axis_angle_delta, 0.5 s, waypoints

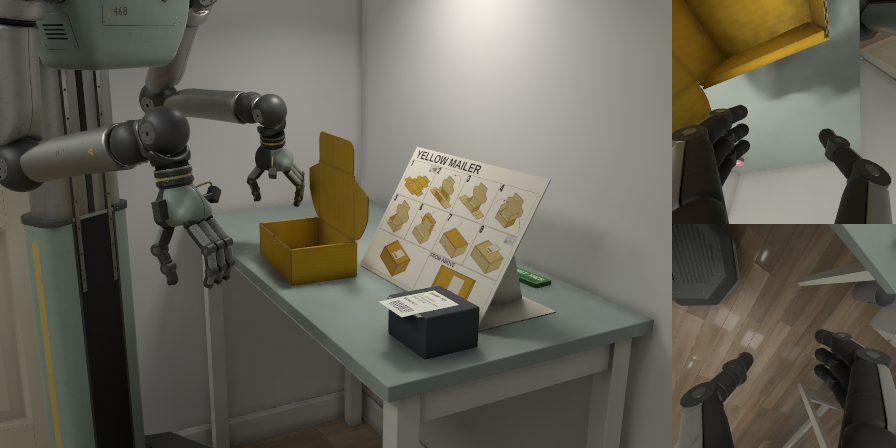R 442 -236 145, 18 0 -98, 98 8 18, 72, tips 0 -46 145, 23 43 147, 0 44 147, -23 44 147. L 195 354 128, -16 31 -94, -89 -46 0, 82, tips 0 50 145, 23 -49 146, 0 -49 147, -23 -48 147. Base. Camera 1185 -1052 526, -49 83 -27, 86 50 0

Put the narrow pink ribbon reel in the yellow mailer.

right position: 0.0 0.0 0.0; gripper: 7.1; thumb: 0.0 0.0 0.0; index: 0.0 0.1 0.0; ring: 0.0 0.0 0.0
left position: -5.2 10.0 -1.8; rotation: 0.50 0.42 0.76 7.0; gripper: 8.1; thumb: 0.0 0.0 0.0; index: 0.0 0.0 0.0; middle: 0.0 0.1 0.0; ring: 0.0 0.0 0.0
base: 0.0 0.0 0.0
